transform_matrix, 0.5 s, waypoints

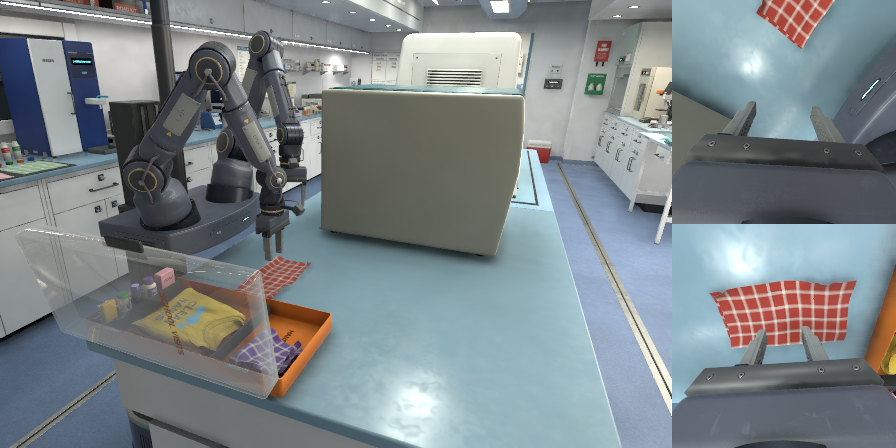R 354 -63 81, 0 0 -100, 0 -100 0, 50. L 286 161 160, 1 -9 -100, -87 -49 4, 79. Base. Camera 932 -1031 579, -35 87 -34, 93 38 2
right matrix: 1.000 -0.003 0.001 0.354 -0.003 -1.000 -0.003 -0.063 0.001 0.003 -1.000 0.081; gripper: 0.050
left matrix: 0.494 -0.870 0.006 0.286 -0.866 -0.492 -0.089 0.161 0.081 0.039 -0.996 0.160; gripper: 0.079
base: 0.000 0.000 0.000

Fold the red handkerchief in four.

right matrix: 1.000 -0.006 0.002 0.356 -0.006 -1.000 -0.002 -0.065 0.002 0.002 -1.000 0.013
left matrix: 0.492 -0.870 0.005 0.285 -0.867 -0.491 -0.088 0.161 0.079 0.039 -0.996 0.160
